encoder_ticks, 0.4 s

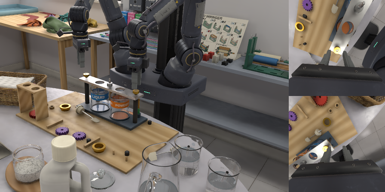R joints -5 11 6 117 -25 59 -124, 367 -193 941, 0 0 -100, -50 -87 0, 38. L joints -38 19 -24 114 -14 55 133, 382 145 932, 0 -1 -100, -94 -34 0, 40. Torso joints 461. Base. Camera 1292 822 1385, -75 -52 -41, -59 81 5
1986,2174,2122,3376,1768,2716,635,38,1614,2265,1770,3342,1890,2670,3560,40,461,0,0,2048

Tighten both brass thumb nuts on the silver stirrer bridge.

1985,2232,2191,3354,1744,2717,332,38,1613,2265,1770,3342,1888,2670,3559,40,461,0,0,2048
